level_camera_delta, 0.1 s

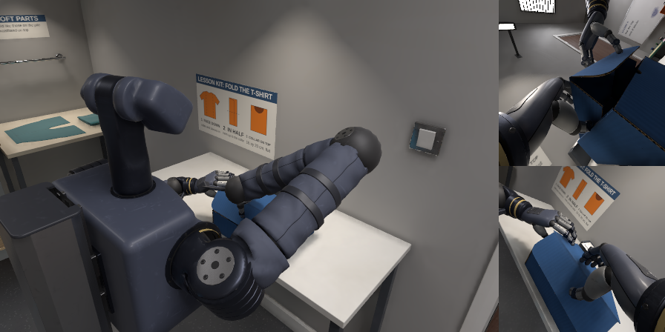R -6 569 883, 5 94 33, 16 -34 93, 61, tips 16 9 125, 21 85 126, 4 86 125, -13 88 122, -27 90 109. L -48 609 1014, 90 42 4, -41 84 34, 57, tips 13 -14 124, 21 -87 125, 4 -84 125, -13 -80 122, -28 -82 109. Base. Camera 1549, 1 44 90, 100 -1 0

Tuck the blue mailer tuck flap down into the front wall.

R503503502509498499490t499504500i500498500m500498500r500497500l500498501 L502504500500500500504t502505500i500503500m500500500r500500500l500500500 B500500500
